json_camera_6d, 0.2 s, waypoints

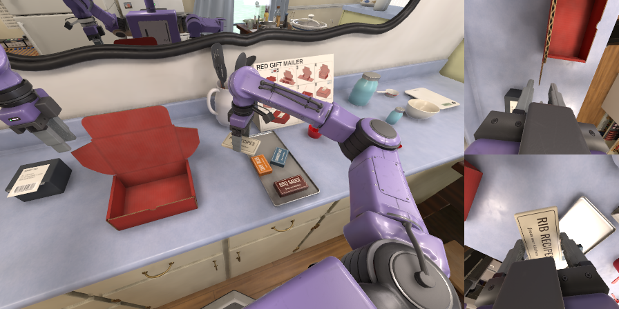R 34 -50 639, 1 69 73, 41 -67 62, 74. L -433 -33 463, 6 66 75, 26 71 -65, 32. Base. Camera 555, 0 -69 -72
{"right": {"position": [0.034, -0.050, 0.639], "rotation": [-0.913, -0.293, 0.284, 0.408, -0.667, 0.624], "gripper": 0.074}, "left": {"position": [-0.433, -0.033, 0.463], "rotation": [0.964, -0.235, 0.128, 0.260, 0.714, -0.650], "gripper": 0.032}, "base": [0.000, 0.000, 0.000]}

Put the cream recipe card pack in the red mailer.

{"right": {"position": [-0.006, -0.018, 0.606], "rotation": [-0.792, -0.443, 0.421, 0.611, -0.577, 0.542], "gripper": 0.061}, "left": {"position": [-0.433, -0.033, 0.462], "rotation": [0.964, -0.235, 0.128, 0.260, 0.714, -0.650], "gripper": 0.032}, "base": [0.000, 0.000, 0.000]}
